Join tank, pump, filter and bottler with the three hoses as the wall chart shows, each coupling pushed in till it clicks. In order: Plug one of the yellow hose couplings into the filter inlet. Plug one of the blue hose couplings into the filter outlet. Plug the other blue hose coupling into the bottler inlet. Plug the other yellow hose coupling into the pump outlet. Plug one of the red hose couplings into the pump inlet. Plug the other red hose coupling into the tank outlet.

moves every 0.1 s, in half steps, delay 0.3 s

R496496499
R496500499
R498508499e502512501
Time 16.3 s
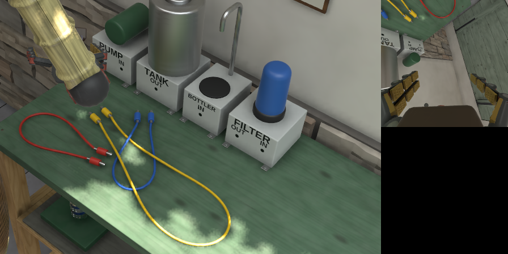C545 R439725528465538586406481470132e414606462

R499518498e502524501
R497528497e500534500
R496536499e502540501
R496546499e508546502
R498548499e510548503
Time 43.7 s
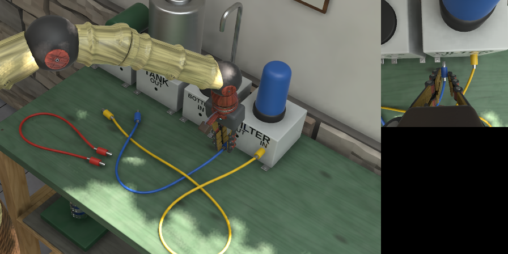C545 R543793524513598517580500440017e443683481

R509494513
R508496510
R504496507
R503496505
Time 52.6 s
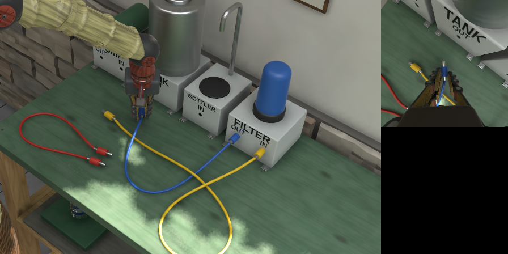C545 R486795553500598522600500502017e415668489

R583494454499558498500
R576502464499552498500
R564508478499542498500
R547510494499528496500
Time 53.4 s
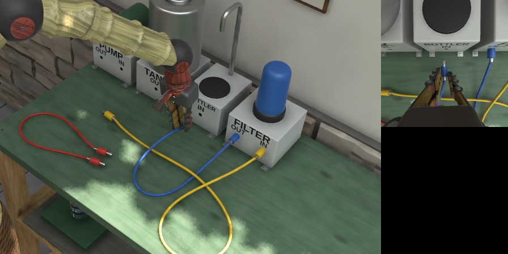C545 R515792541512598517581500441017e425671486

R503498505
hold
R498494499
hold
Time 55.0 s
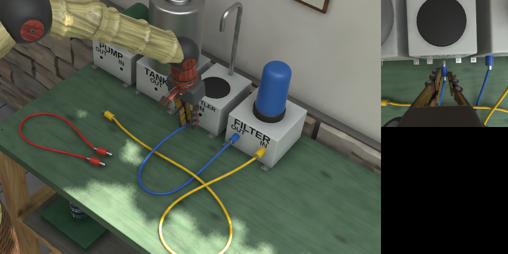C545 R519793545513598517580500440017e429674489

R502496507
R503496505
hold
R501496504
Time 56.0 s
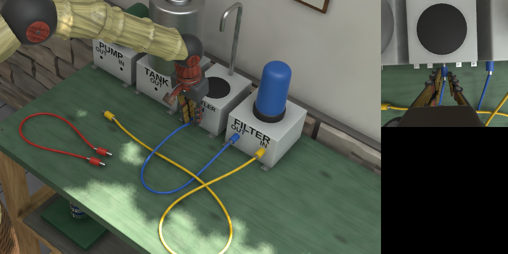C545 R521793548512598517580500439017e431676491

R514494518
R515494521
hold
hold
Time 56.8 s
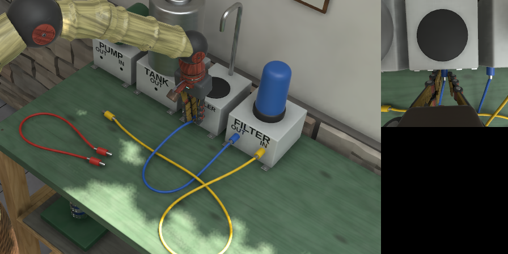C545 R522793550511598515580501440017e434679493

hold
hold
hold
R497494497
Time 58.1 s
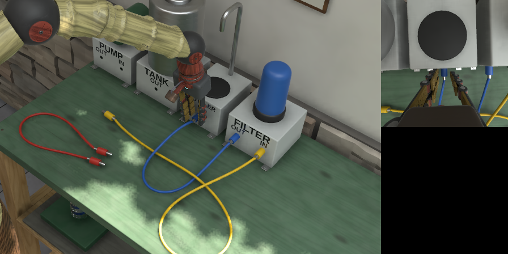C545 R522792550514598516580499439033e431676492

R419466493503456466500
R402474501496442468500
R391490512486428476500
R385504521478418482500
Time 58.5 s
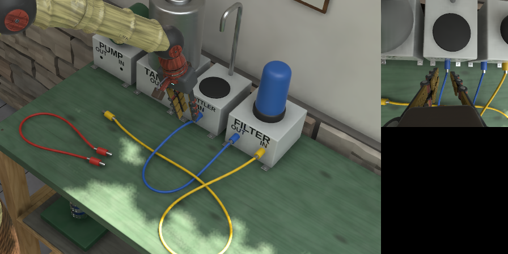C545 R515785548527595517584486448033e418667487

R381516526474414489500
R381522526471414499500
R396526526471420517500
R412530526472428534500
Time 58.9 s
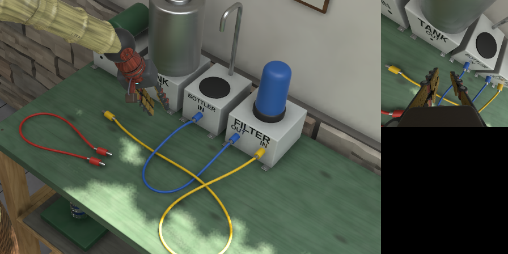C545 R492783550535590526594465496032e401659481

R436530522479442546500
R456526517488456546500
R475516508497474534500
R487508503503488521500
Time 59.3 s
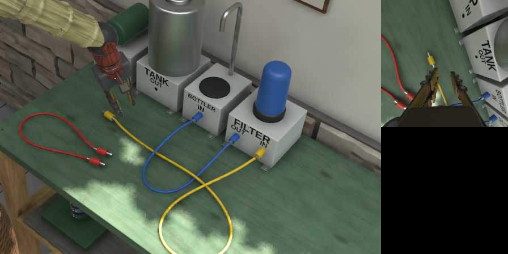C545 R470789555513597521580477555033e399659485

hold
hold
hold
hold
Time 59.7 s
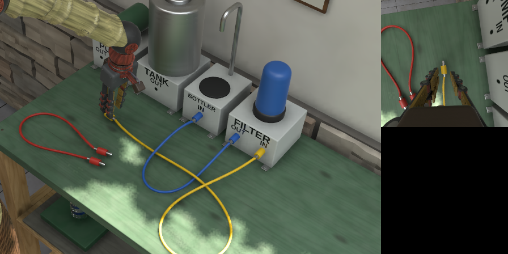C545 R464794557485598515569499573033e409664491

hold
hold
R499498498
hold
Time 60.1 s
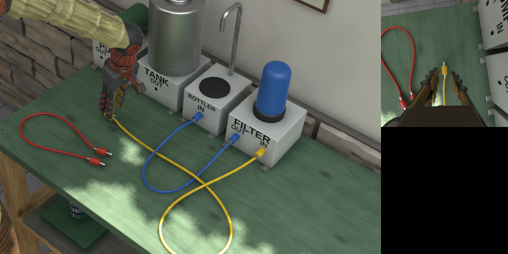C545 R464794557484597516569500573033e410665492

hold
R498496499
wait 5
R498500499500496500500
R498506499500492500500
R498518499500492500500
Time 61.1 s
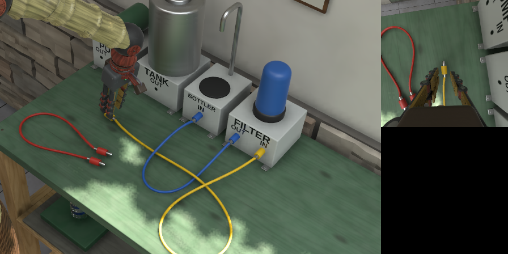C545 R464794557484597516569500573033e410665492

R499526498500492500500
R499528498
R498526499500498500500
R496518499
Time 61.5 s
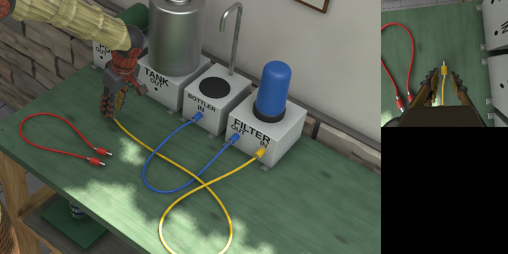C545 R464798557483597515564500577033e412667493

R496512499
hold
R499502498500500500467
hold
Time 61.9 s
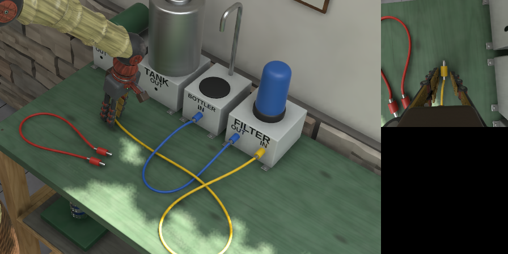C545 R464802557482597514564500577033e414669495

hold
hold
hold
hold
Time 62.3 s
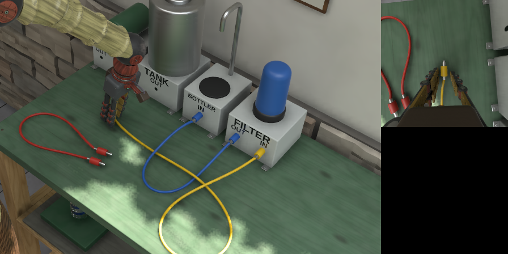C545 R464802557482597514564501577032e414669495

hold
hold
hold
hold
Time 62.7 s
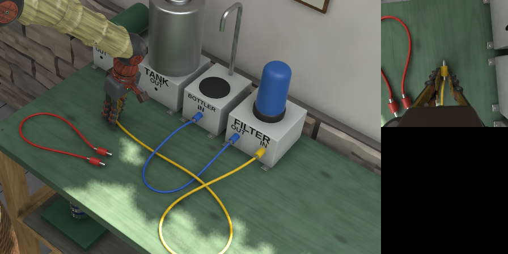C545 R464803557482597514564501577018e414670495

hold
hold
R498494501
R498486501
R496472501501504498500
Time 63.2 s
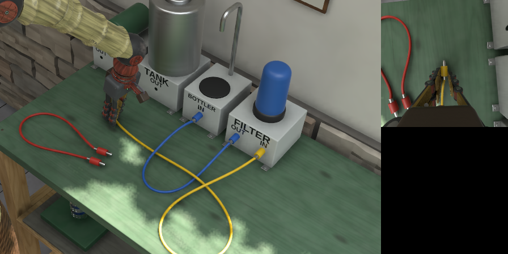C545 R464803557482597514564501577017e414669495

R493458504499508498500
R484450514496520499500
R476448529496532499500
R468456541495548497500
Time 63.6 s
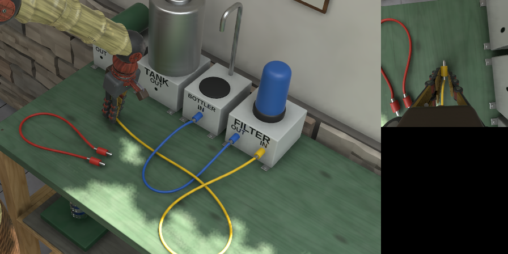C545 R464799558483597514565500576017e413668494

R459466553495562497500
R451478561497572497500
R448488569497578497500
R446496572501582498500
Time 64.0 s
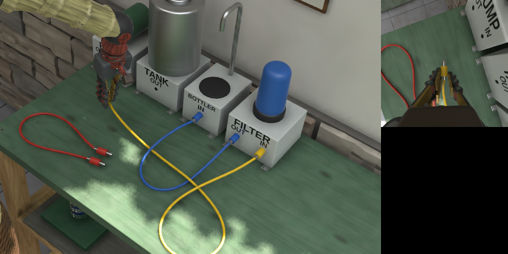C545 R459790564489598515584501555017e406663493

R446500572503582497500
R450502572505580497500
R454504571507574498500
R466510565509562498500
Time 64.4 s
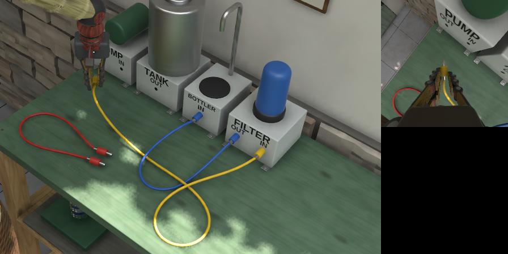C545 R448789579500599517600500500017e398661497

R479512556509550498500
R493510544506534500500
R501506533504522501500
R508504523
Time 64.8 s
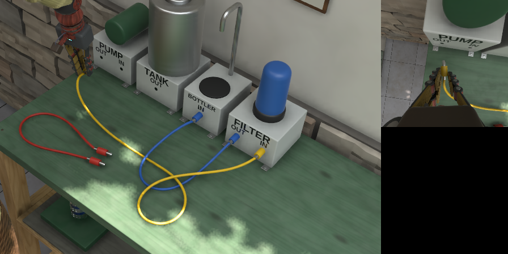C545 R439791594511598518588499452017e392662504

R510502515
R509498506
R505496503502500499500
hold
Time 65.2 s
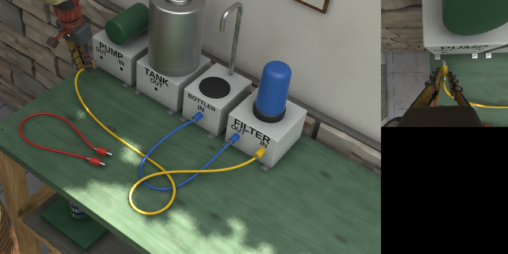C545 R439793601513597518580500440017e392666510

hold
hold
hold
hold
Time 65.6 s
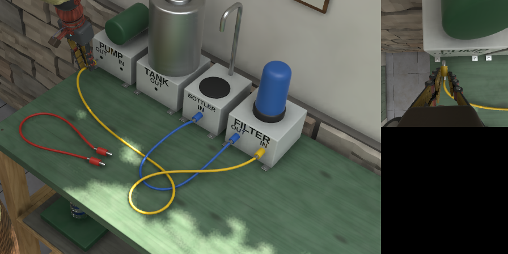C545 R440793602514597519580500440017e393666511

hold
R501496498
R502496501498502501500
R505496505
R508496508498500501500
R510496509
R511494511
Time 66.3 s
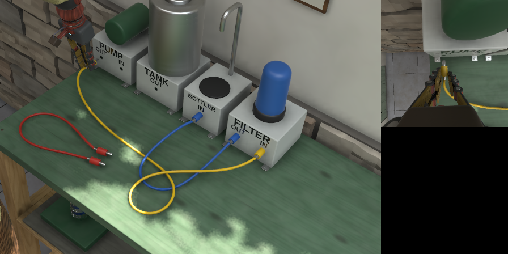C545 R440793603513597518580500440017e393667511

R510496511
R510496511
R507496506
R505496503
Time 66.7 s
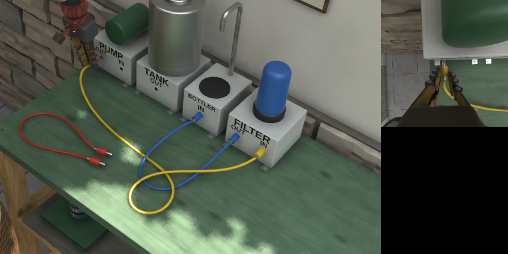C545 R442793605513598517580500440017e394668513

hold
hold
hold
R505496505
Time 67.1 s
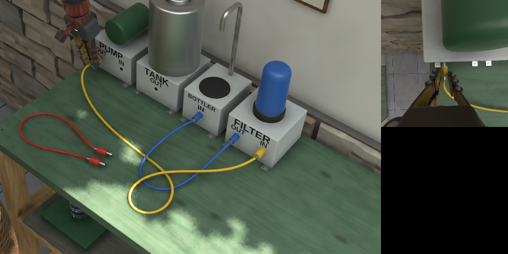C545 R443793607513598517580500440017e395669515

R508496508
R513496514
R514494516
R516494519
R518496519
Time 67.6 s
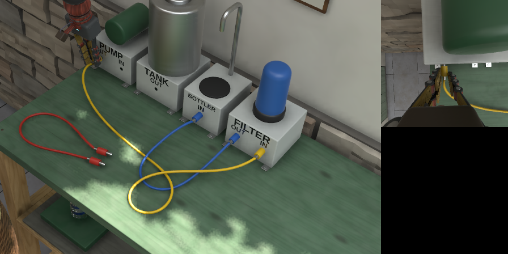C545 R444793608513598517580500440017e396670515

hold
hold
hold
R505496505
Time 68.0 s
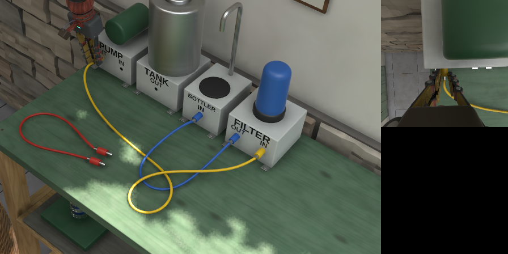C545 R445793609512598515580500440017e397671517

R500496500505500497515
R501496498
R501496498
hold
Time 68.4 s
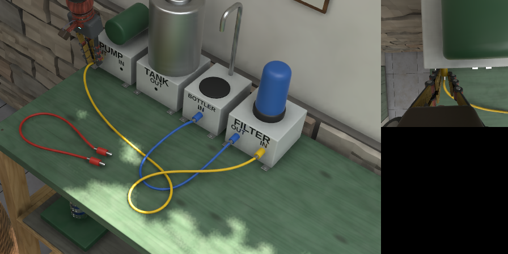C545 R445793609512598516580500440017e397671517

hold
hold
hold
hold
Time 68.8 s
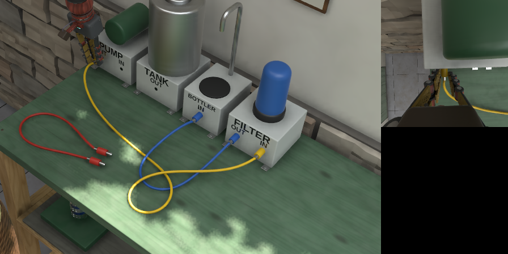C545 R445793609513598517580500440027e396670516

hold
hold
R499494498
R495486495502500501500
R493476488504502501500
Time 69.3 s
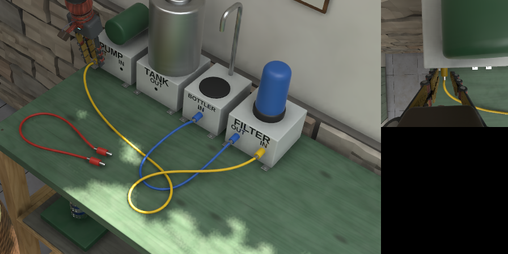C545 R445793609513598517580500440033e396670516

R492468477508504502500
R490462458515510500500
R491462440519518497500
R496466420519528499500
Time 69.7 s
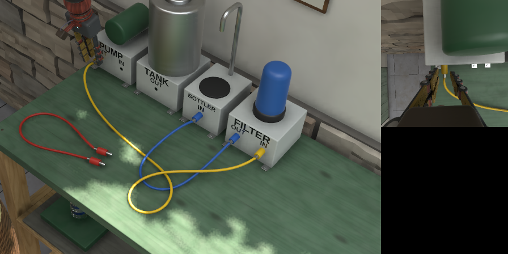C545 R444790607513597519580502439033e395668514

R504474406514538504500
R511484395508548508500
R516492386507554512500
R517498380507558514500
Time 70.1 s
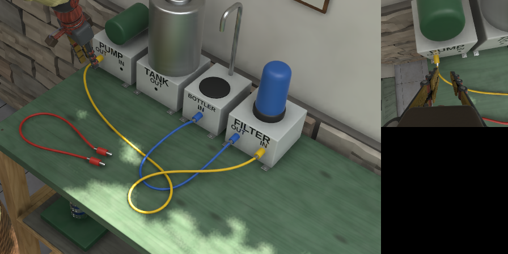C545 R443783593517594530569510428033e390660499

R518500379507558512500
R519502381506558510500
R521510381506560510500
R521520383506560510500
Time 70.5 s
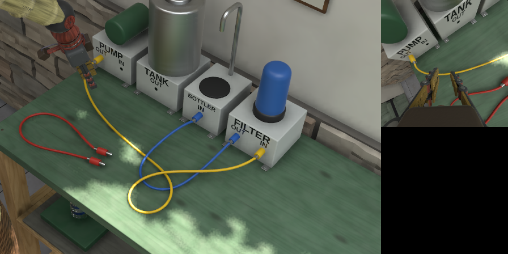C545 R447782570520594529534521408032e385654483

R520526385504558507500
R520530396494554507500
R517532411481548507500
R517530436468538512500
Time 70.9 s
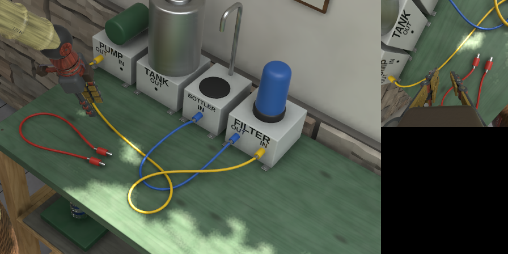C545 R452785545525594525492527404033e381651472

R516522457461530514500
R511514476469520508500
R505506489481508501500
R500500494490502497500
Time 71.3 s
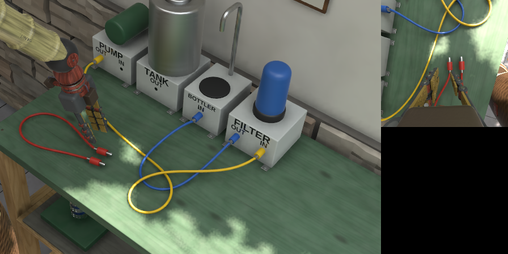C545 R455792528522597503460512409033e384652472

R499496498
hold
hold
hold
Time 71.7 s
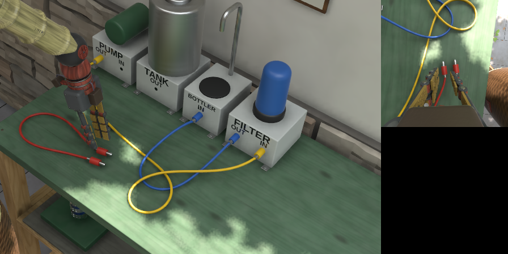C545 R456794526520597490454500411032e389655478

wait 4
R499498498500498500500
R499498498499496502500
R499502498499492502500
R498506499500490500500
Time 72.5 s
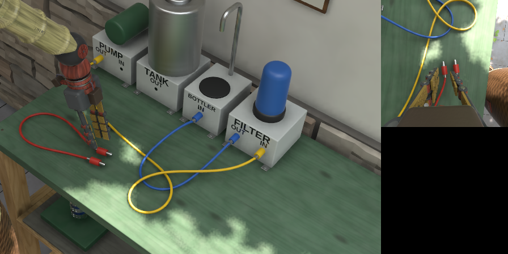C545 R456794526521597490454500411033e389655479

R497516497500490500500
R499524498500492500500
R499530498
R498528499
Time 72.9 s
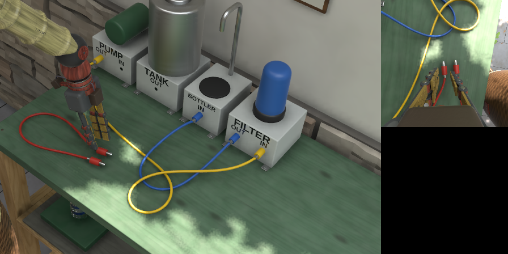C545 R456795526520597491460500409033e390655479

R499520498
R499510498
R499504498
hold
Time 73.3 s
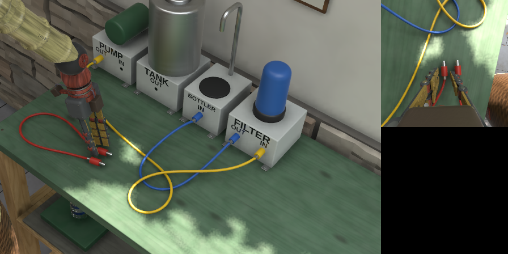C545 R456801526520597491462499408032e392657481

R499502498500500500500
R499502498500500500468
hold
hold
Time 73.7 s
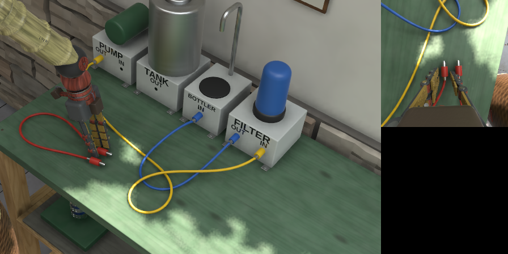C545 R456802526521597492462500407032e392658482

hold
hold
hold
hold
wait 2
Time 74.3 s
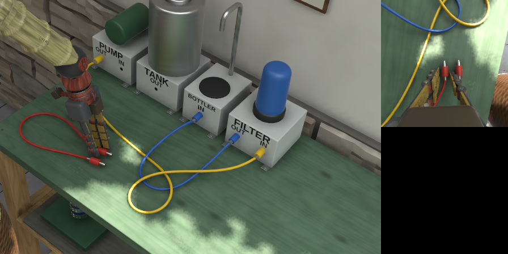C545 R457803526521597492462501407022e392658482

hold
hold
hold
R497492497
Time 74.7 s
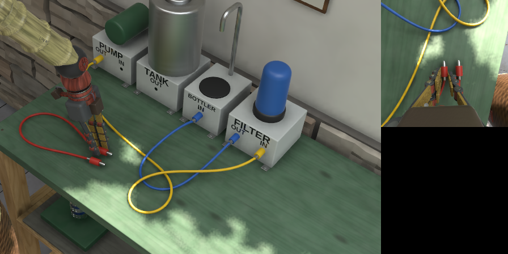C545 R457803526521597492462500407018e392658482

R497482497
R499460504500496500500
R497442512499490502500
R496428532499480504500
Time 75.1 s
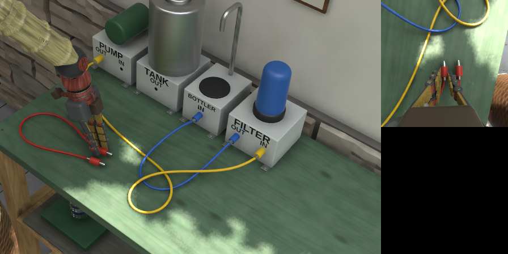C545 R456802526521597491462500407017e392658482

R494424554498466506500
R495434581500448506500
R494452602502432507500
R493476620502420507500
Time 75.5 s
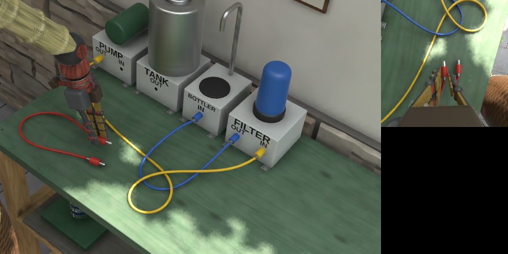C545 R456792529520598493470500405017e388654478

R494494631503414505500
R496510631504414501500
R500520626507420498500
R504530611507432498500
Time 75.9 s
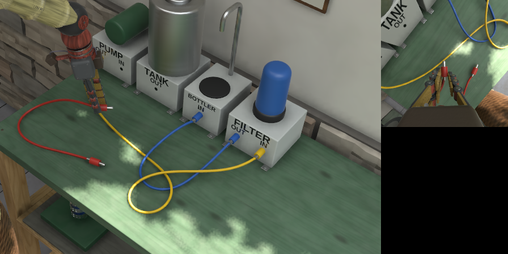C545 R454782550518598501516499401017e388653483

R506534593507446498500
R512532571505462497500
R513526551505476497500
R512516532
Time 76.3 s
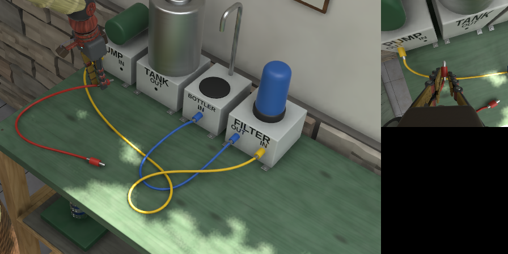C545 R454787579513598512570499429017e396661500

R510508517
R508502508
R505498503
R502498501
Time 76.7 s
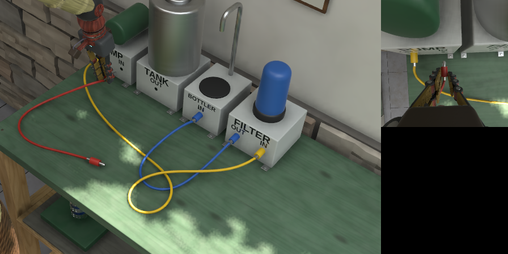C545 R456792588512598516580500439017e399664505

hold
hold
hold
hold
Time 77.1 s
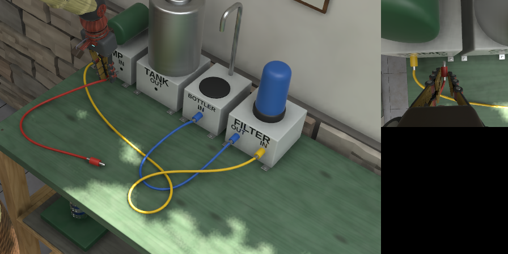C545 R457793590513598517580500439017e400665506

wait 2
R500496500500498500500
R501496502500496500500
R505496505
R506496508501498498500
R510496511
R509496513
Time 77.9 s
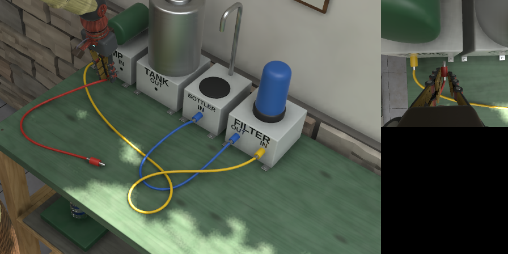C545 R457793590512598517580500441017e401666506

R509496513
R508496510
R506496508
hold
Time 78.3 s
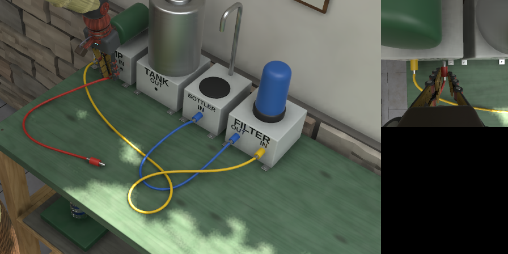C545 R460793593513598517581499441017e402667509

hold
hold
R505496505
R508496510
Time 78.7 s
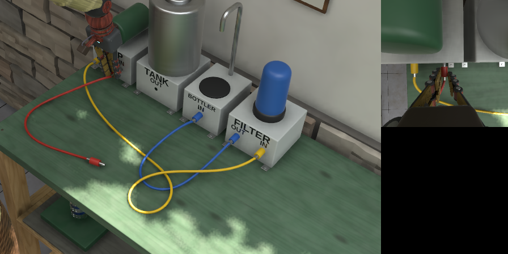C545 R460793594513598517581499441017e403668509

R512494516
R514494516
R516494519
R517494521
hold
